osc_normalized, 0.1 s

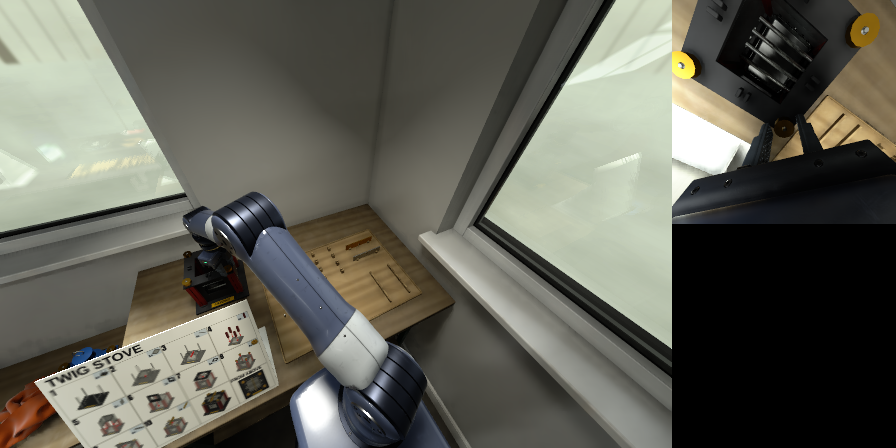R 599 263 160, 0 0 -100, 79 -62 0, 36. Base. Camera 16 119 813, 66 -31 -69, -43 -90 0

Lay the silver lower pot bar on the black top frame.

[-0.004, -0.001, 0.049, 0.000, 0.000, 0.000, 0.33, 0.000, 0.000, 0.000]
